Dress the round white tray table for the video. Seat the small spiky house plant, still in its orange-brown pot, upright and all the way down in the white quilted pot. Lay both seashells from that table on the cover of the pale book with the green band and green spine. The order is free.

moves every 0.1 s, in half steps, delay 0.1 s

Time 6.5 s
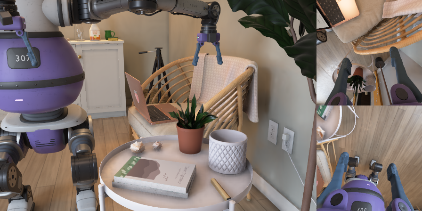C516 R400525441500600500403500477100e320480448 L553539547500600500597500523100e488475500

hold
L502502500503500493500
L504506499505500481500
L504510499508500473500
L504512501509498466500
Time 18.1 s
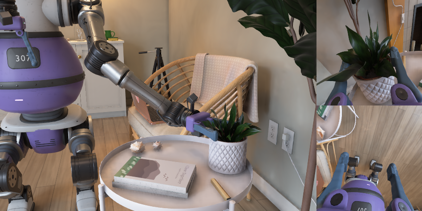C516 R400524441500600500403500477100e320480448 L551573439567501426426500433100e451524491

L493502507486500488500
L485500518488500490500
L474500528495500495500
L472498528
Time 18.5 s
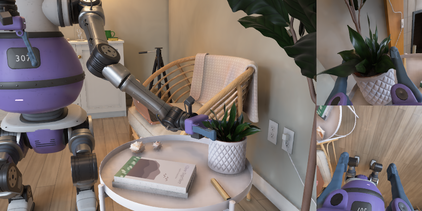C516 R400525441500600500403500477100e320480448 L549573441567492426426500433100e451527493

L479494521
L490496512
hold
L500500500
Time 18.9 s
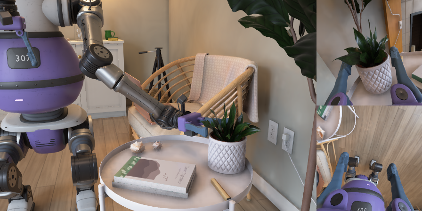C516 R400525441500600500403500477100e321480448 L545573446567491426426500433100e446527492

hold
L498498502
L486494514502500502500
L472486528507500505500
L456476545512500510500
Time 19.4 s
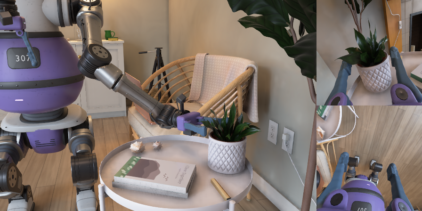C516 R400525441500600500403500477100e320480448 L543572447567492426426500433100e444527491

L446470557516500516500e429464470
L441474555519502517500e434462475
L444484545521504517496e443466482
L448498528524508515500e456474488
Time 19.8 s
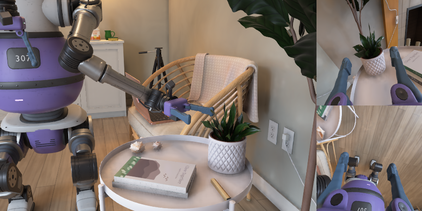C516 R400525441500600500403500477100e321480448 L532567458566508426425500433100e429520485

L451510513528512514493e467480493
L453516507528514514500e478470489
L450518505528514514496e487458484
L448520504530514514500e491454483
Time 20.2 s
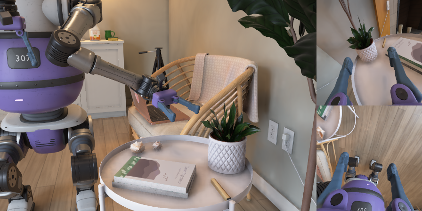C516 R400524441500600500403500477100e321480448 L522567463560528425421504439092e421514483

L448520504531516516497e494454485
L450520505529516516500e498450484
L451520507528514514496e498448486
L450520505531514516500e493456491
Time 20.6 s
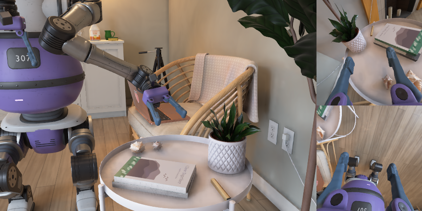C516 R400525441500600500403500477100e321480448 L509572464545553428413508451085e419503479

L450518505531514516496e493452491
L448518506528514514500e497444490
L449518508529516516497e503444491
L449518508531516516500e503450495
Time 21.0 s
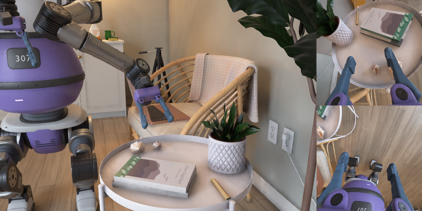C516 R400525441500600500403500477100e321480448 L499576465533570437408508460077e418492477

L451518507531514516496e504454497
L448518506529514516500e502456498
Re500502500 L451518507528514514500e500460500
L458512506524512513500e498466500
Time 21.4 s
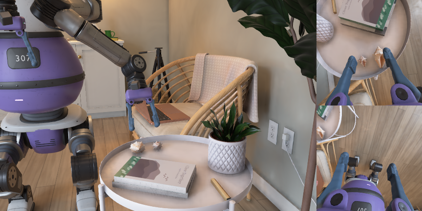C516 R400525441500600500403500477100e320480448 L486580467516587454403504474070e418482476

L466510505520510509500e502478502
Re500496500 L482506505511506506500e500488500
L496500501504502501497
hold
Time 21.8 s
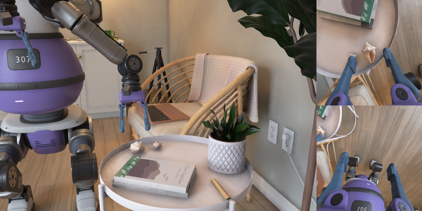C516 R400525441500600500403500477100e321480448 L479583468507594466402500481070e417477476

hold
hold
hold
L502518500
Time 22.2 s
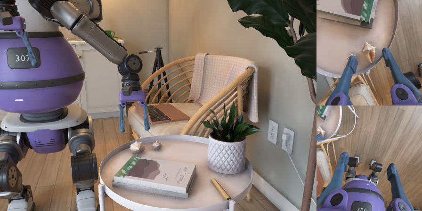C516 R400525441500600500403500477100e320480448 L479583468507594467402501482067e417477476

L506536499
L508544497
L505542493
L503538491
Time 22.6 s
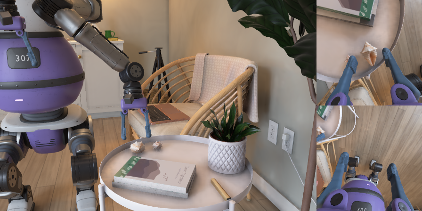C516 R400525441500600500403500477100e320480448 L480589468507594467402501482067e420482476

L502536488
L502534488
L502528490
L501514496
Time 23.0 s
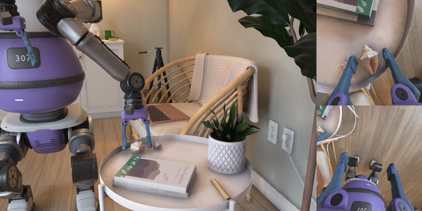C516 R400525441500600500403500477100e320480448 L481598465507594467402501482067e422488476

L500504500
hold
L500500498500500500473
hold
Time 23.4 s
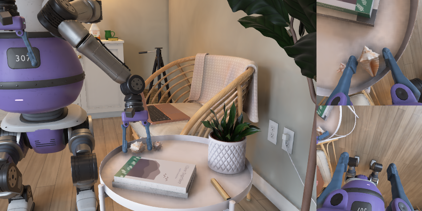C516 R400525441500600500403500477100e320480448 L481599465507594467402501482067e423490476

hold
hold
hold
hold
L500480500
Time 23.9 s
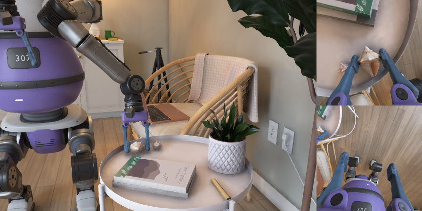C516 R400525441500600500403500477100e320480448 L481599464507594467402501482052e423490476

L500458500
L501436496
L504428483
L507448450500496502500
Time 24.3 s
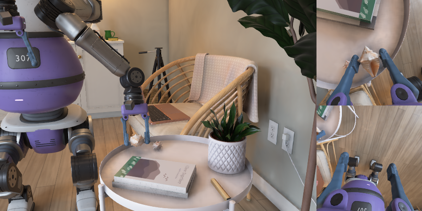C516 R400525441500600500403500477100e321480448 L481591464507594466402501482052e420483476

L511478422500490502500
L513494409500490500500
L512498405498490498500
L512500405498490500500
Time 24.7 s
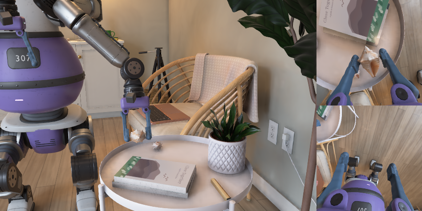C516 R400525441500600500403500477100e321480448 L483584452508594467403500477052e421477476

L512500407500490500500
L513502413500490500500
L511508426498490498500e526530498
L505520453498492498500
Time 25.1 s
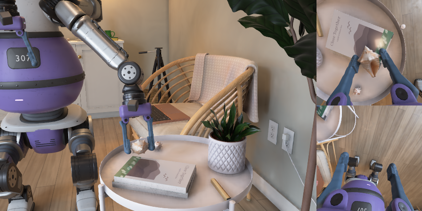C516 R400524441500600500403500477100e320480448 L486584429510594468405500469052e426481476

L501528480498494500500
L499528496
L500520500
L500510500
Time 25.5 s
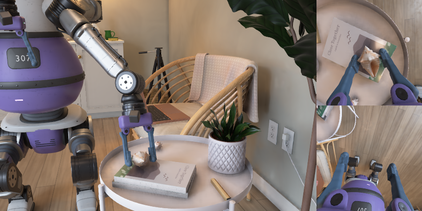C516 R400525441500600500403500477100e320480448 L487589422512594468406500465052e429487476

L500502500500500500516
L500500502
hold
L500500500
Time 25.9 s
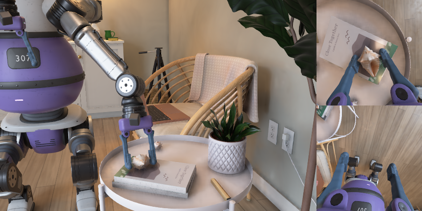C516 R400524441500600500403500477100e320480448 L487591422512594468406500465058e429488476

hold
hold
L500480500
L501458504
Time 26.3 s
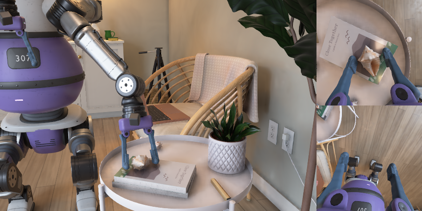C516 R400525441500600500403500477100e320480448 L487591422512594468406500465068e429488476

L503440518
L506440538502502500500e486440500
L513464563502504500500e498450500
L517496586500506502500
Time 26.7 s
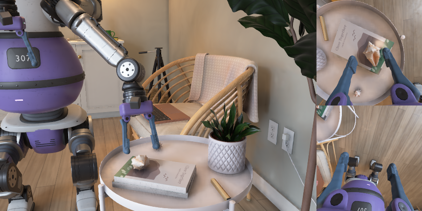C516 R400525441500600500403500477100e321480448 L488579426512594468406500466068e426478476

L518512596500508500500
L519514598500508500500
L521510598500508500500
L520512596502508500500
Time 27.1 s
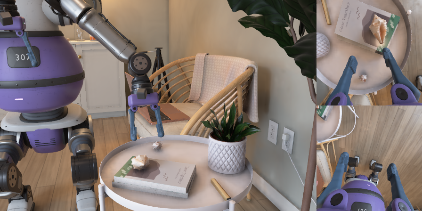C516 R400525441500600500403500477100e320480448 L492580447510594467404500471068e428474476

L518512592502506500500e526508500
L517510584500506500497
L512508565500506502500
L508506543
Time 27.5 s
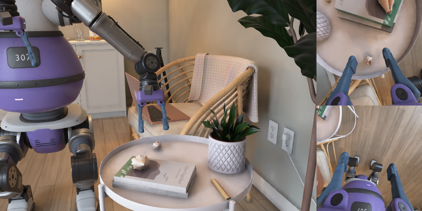C516 R400525441500600500403500477100e320480448 L496582467509594466403500476068e433476476

L505504521
hold
hold
hold
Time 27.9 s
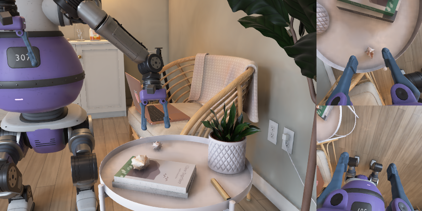C516 R400524441500600500403500477100e320480448 L497583473508594466403500477065e436477476

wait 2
L500518502
L500536502
L502542500
L501540496
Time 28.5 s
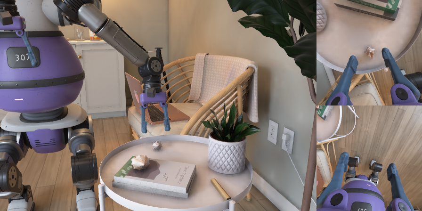C516 R400525441500600500403500477100e320480448 L497587473508594467403500477065e436480476

L503540491
L502538490
L502532490
L502526490e498528502
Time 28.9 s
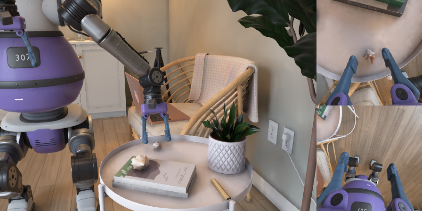C516 R400525441500600500403500477100e320480448 L498596472507594467403500477065e439487476

L501514494
L500504498
hold
L500500500500500498460
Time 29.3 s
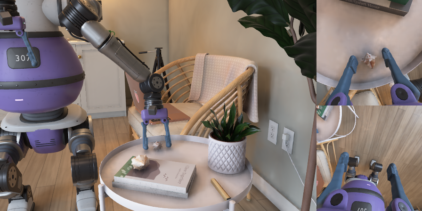C516 R400524441500600500403500477100e320480448 L498599470508594467403500477065e438491477

L500500500500500500460
L500500500500500500460
hold
L500500500500500500474
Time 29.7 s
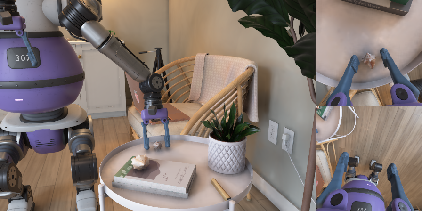C516 R400524441500600500403500477100e320480448 L498599470508594466403500477046e438491477

hold
hold
hold
L500480500
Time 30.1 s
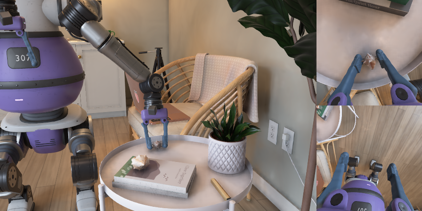C516 R400525441500600500403500477100e320480448 L498599470508594466403500477036e438491477

L500458500
L501436492
L503426479
L508448448
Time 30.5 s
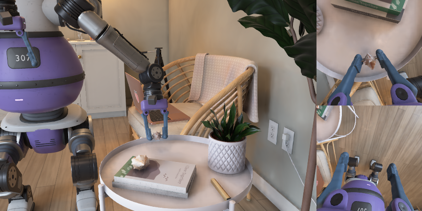C516 R400525441500600500403500477100e320480448 L498589469508594466403500477036e436485476

L514480419
L516496405
L518498404
L518500404
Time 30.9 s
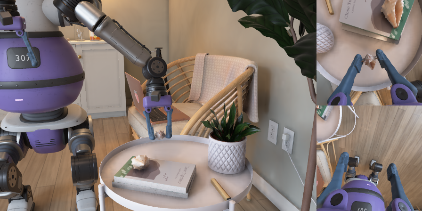C516 R400525441500600500403500477100e321480448 L501584451508594467403500477036e436480476

L516502405
L516500405
L516500405
L515502409
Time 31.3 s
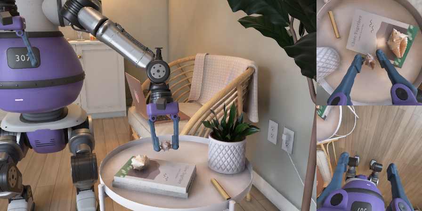C516 R400524441500600500403500477100e320480448 L505584430508594467403500477036e440486476

L513508421
L509520450
L503532477
L501530494
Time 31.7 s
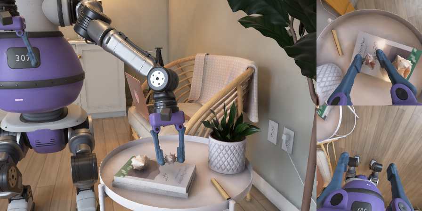C516 R400524441500600500403500477100e320480448 L507587415508594467403500477036e448497479

L500522500
hold
hold
L500500500
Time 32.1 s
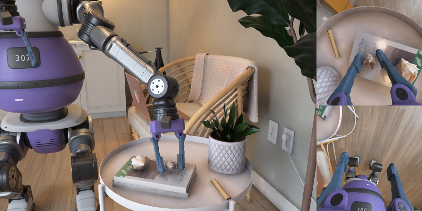C516 R400525441500600500403500477100e320480448 L507590415508594466403500477036e450501481

hold
L500502500500500500524
hold
hold
hold
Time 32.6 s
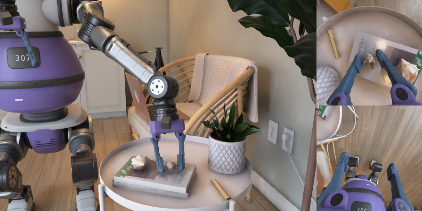C516 R400525441500600500403500477100e320480448 L507591415508594466403500477041e450501481

hold
hold
L500496500
L500476500e493472493
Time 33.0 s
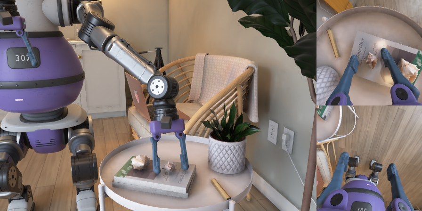C516 R400525441500600500403500477100e320480448 L507591415508594466403500477060e450501481

L500454502500502500507
L497428509
L495412519502500500530
L491412534e457418484
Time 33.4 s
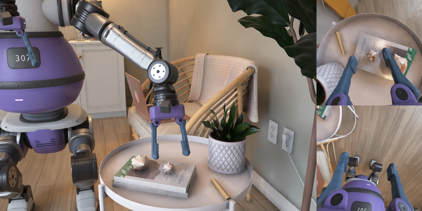C516 R400525441500600500403500477100e320480448 L507581416508594466403500478067e447492478

L491424546500500500518
L490442542
L492460527
L498482512
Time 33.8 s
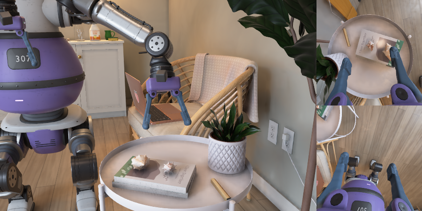C516 R400524441500600500403500477100e321480448 L505563425508594466403500477100e438476476

L501496504
hold
hold
hold
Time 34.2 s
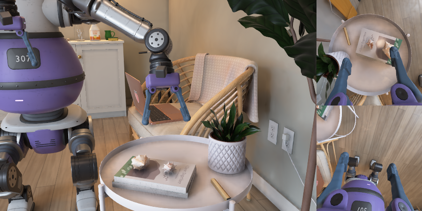C516 R400524441500600500403500477100e321480448 L505562426508594466403500477100e436474476

hold
hold
hold
hold
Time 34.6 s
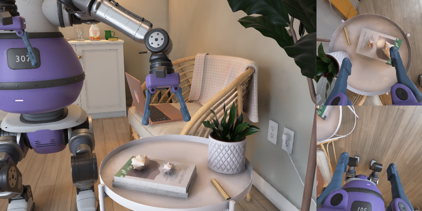C516 R400525441500600500403500477100e321480448 L505562426508594466403500477100e436474476

done
